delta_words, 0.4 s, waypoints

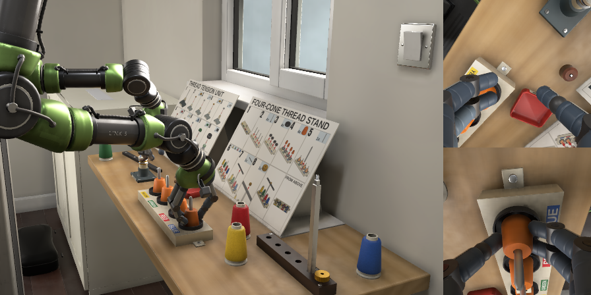R -67 457 1057, -11 97 24, -91 0 -42, 25, tips 0 -23 145, 12 20 147, -12 20 146. L -190 392 1352, 0 100 0, 50 0 86, 42, tips 0 30 145, 12 -29 146, -12 -29 146. Base. Camera 513, 0 27 96, 100 -1 0

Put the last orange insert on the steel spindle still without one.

R right 0 tipaway 0 open 2t500498500i500502500m500502500 L right 0 open 1t500499500i500500500m500500500 B500500500
